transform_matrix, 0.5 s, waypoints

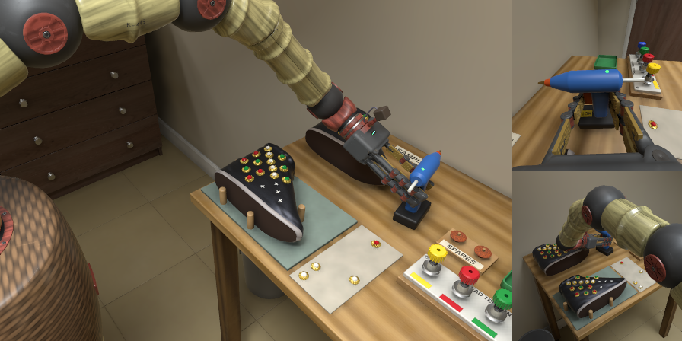R 868 -134 83, 35 -82 -45, -92 -40 0, 46. Camera 226 -577 694, 38 68 -63, 88 -48 0
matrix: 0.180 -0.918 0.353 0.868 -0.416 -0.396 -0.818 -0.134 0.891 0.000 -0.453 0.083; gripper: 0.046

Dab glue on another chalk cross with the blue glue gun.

matrix: 0.375 -0.877 0.299 0.828 -0.324 -0.427 -0.844 -0.121 0.868 0.220 -0.444 0.154; gripper: 0.043
